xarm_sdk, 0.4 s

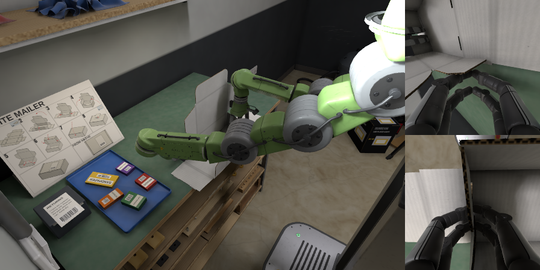R 542 -96 17, -1 0 -100, 1 100 0, 0, tips 18 -7 146, 18 6 146, -18 7 145, -18 -5 145. L 648 196 43, 15 -70 -70, 18 72 -67, 0, tips 18 5 146, 18 -7 147, -18 -6 146, -18 6 146. Base. Camera 92 735 727, 49 -61 -62, -79 -61 -4
right.set_servo_cartesian([542.4, -95.9, 16.6, 179.9, -0.3, 179.3])
right.set_gripper_position(0)
right.move_thumb(17.7, -6.7, 145.9)
right.move_index(18.4, 5.7, 145.7)
right.move_middle(-18.4, 7.2, 145.2)
right.move_ring(-18.4, -5.3, 145.1)
left.set_servo_cartesian([647.8, 196.2, 42.8, -136.2, 13.4, 178.6])
left.set_gripper_position(0)
left.move_thumb(18.4, 5.1, 146.2)
left.move_index(18.4, -7.3, 146.5)
left.move_middle(-18.4, -6.3, 146.0)
left.move_ring(-18.4, 6.4, 146.1)
base.move(0.0, 0.0, 0.0)

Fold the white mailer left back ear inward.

right.set_servo_cartesian([538.7, -95.3, 7.8, 180.0, -0.6, 179.1])
right.move_thumb(18.7, 18.3, 130.6)
right.move_index(18.4, -27.8, 123.3)
right.move_middle(-18.4, -25.4, 124.7)
right.move_ring(-18.4, 26.7, 123.7)
left.set_servo_cartesian([598.5, 174.0, 41.1, -139.2, 13.0, 178.5])
left.move_thumb(18.4, 1.0, 144.5)
left.move_index(18.4, -2.9, 144.6)
left.move_middle(-18.4, -1.3, 143.9)
left.move_ring(-18.4, 1.4, 144.1)
